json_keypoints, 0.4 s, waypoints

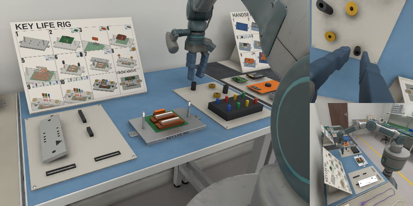R 769 -59 58, 0 0 -100, -36 93 0, 28. Base. Camera -105 198 396, 88 -11 -45, -12 -99 2
{"arm": {"points": [769.7, -59.3, 177.6, 777.7, -81.5, 57.5, 760.6, -37.0, 57.6]}, "base": [0.0, 0.0, 0.000]}

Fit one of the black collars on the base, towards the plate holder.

{"arm": {"points": [770.1, -60.5, 140.3, 778.5, -82.8, 20.3, 761.4, -38.3, 20.3]}, "base": [0.1, -0.1, 0.000]}
